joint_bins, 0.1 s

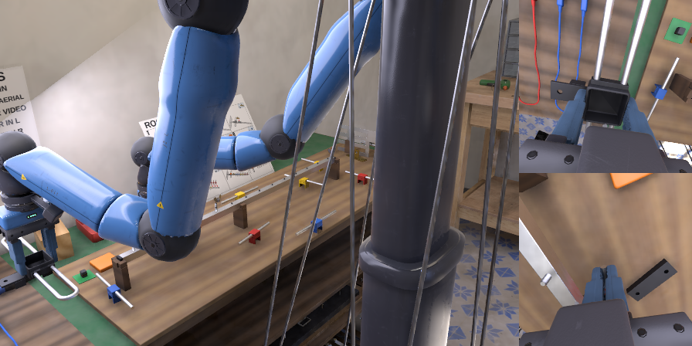R joints -33 27 62 0 -89 -46, 511 63 65, 0 0 -100, 98 -20 0, 7. L joints 22 9 106 0 -112 -22, 460 369 169, 5 2 -100, 1 -100 -2, 49. Torso joints 797. Base. Camera -424 632 666, 66 -65 -38, -72 -70 -4

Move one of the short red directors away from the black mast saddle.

136 126 135 128 123 115 0 128 128 128 128 128 128 108 128 128 128 128
